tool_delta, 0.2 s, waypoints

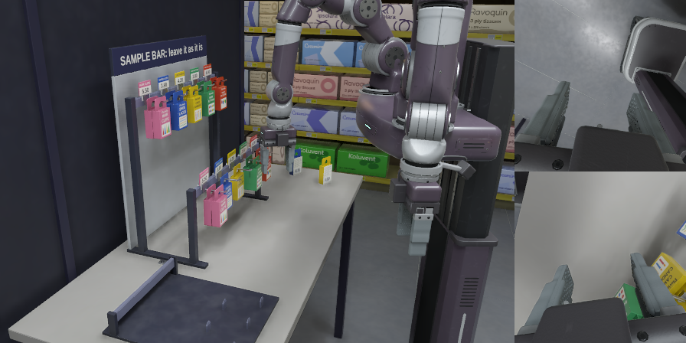R 62 459 1278, -1 100 -1, -96 -1 -28, 66. L 288 411 761, 0 100 0, 1 0 100, 66. Base. Camera 1480, 0 35 94, 100 -1 0

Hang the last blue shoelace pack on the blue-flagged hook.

R444467492501500529500 L500500500500500500500 B500500500
